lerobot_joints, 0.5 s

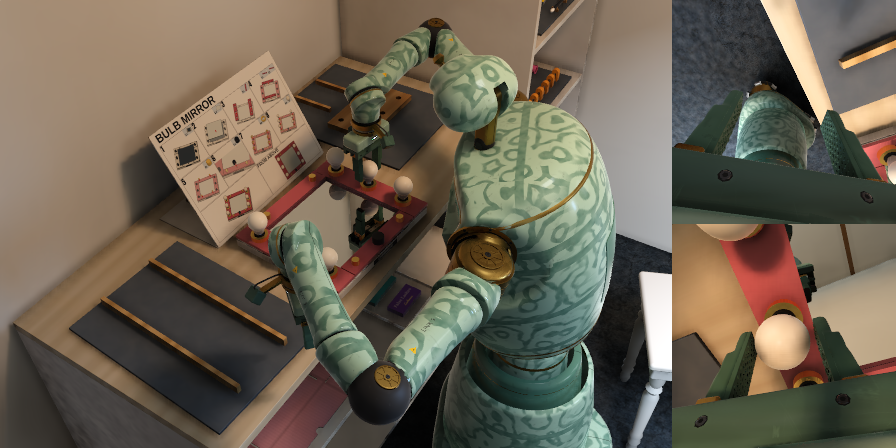R joints 117 59 -96 132 -119 108 -112, 421 -228 865, -1 0 -100, 50 87 0, 52. L joints 121 73 -87 127 146 -124 -52, 425 315 929, 1 0 -100, 49 -87 1, 72. Torso joints 173. Base. Camera 97 1177 2029, 21 -70 -68, -97 -24 -5
{"right_j1.pos": 116.5, "right_j2.pos": 58.9, "right_j3.pos": -95.7, "right_j4.pos": 131.7, "right_j5.pos": -118.6, "right_j6.pos": 107.7, "right_j7.pos": -111.8, "right_grip.pos": 47, "left_j1.pos": 120.6, "left_j2.pos": 73.1, "left_j3.pos": -86.8, "left_j4.pos": 127.3, "left_j5.pos": 146.1, "left_j6.pos": -124.2, "left_j7.pos": -51.9, "left_grip.pos": 65, "t1.pos": 173.1, "forward.pos": 0.0, "left.pos": 0.0, "turn_left.pos": 0.0}

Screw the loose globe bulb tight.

{"right_j1.pos": 115.5, "right_j2.pos": 59.0, "right_j3.pos": -94.5, "right_j4.pos": 131.8, "right_j5.pos": -119.1, "right_j6.pos": 108.5, "right_j7.pos": -103.6, "right_grip.pos": 11, "left_j1.pos": 120.6, "left_j2.pos": 73.1, "left_j3.pos": -86.8, "left_j4.pos": 127.3, "left_j5.pos": 146.1, "left_j6.pos": -124.2, "left_j7.pos": -51.9, "left_grip.pos": 65, "t1.pos": 173.1, "forward.pos": -0.1, "left.pos": 0.0, "turn_left.pos": 0.0}
